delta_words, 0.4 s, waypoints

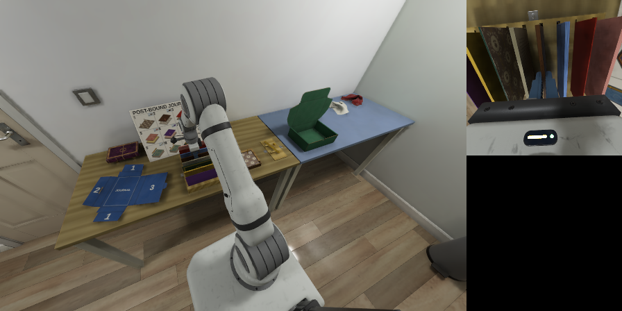R -214 652 611, 0 100 -1, -38 1 93, 5. Base. Camera 758, 0 73 69, 100 0 0

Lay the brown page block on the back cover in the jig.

R right 22 up 107 away 9 cw 1 tipleft 1 close 1 B500500500
